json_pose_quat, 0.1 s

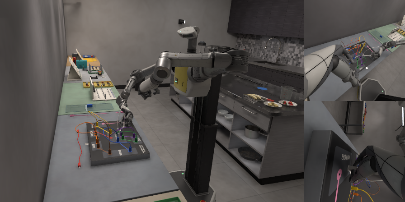R 531 -41 53, 51 62 -60, -72 69 10, 1, tips 18 38 121, 19 63 122, 7 48 72, -11 44 65. L 465 354 397, -45 -52 -73, -89 34 30, 18, tips 16 -27 122, 18 -75 124, 7 -47 80, -11 -43 71. Base. Camera 840 1479 759, -31 -90 -32, -95 31 4
{"right": {"position": [0.531, -0.041, 0.053], "rotation": [0.394, -0.328, 0.831, 0.216], "gripper": 0.001, "thumb": [0.018, 0.038, 0.121], "index": [0.019, 0.063, 0.122], "middle": [0.007, 0.048, 0.072], "ring": [-0.011, 0.044, 0.065]}, "left": {"position": [0.465, 0.354, 0.397], "rotation": [0.360, 0.569, -0.736, 0.072], "gripper": 0.018, "thumb": [0.016, -0.027, 0.122], "index": [0.018, -0.075, 0.124], "middle": [0.007, -0.047, 0.080], "ring": [-0.011, -0.043, 0.071]}, "base": [0.000, 0.000, 0.000]}

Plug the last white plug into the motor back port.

{"right": {"position": [0.531, -0.040, 0.051], "rotation": [0.393, -0.327, 0.832, 0.217], "gripper": 0.016, "thumb": [0.016, 0.027, 0.122], "index": [0.017, 0.074, 0.123], "middle": [0.007, 0.047, 0.080], "ring": [-0.011, 0.043, 0.071]}, "left": {"position": [0.468, 0.319, 0.384], "rotation": [0.356, 0.531, -0.766, 0.062], "thumb": [0.016, -0.026, 0.122]}}
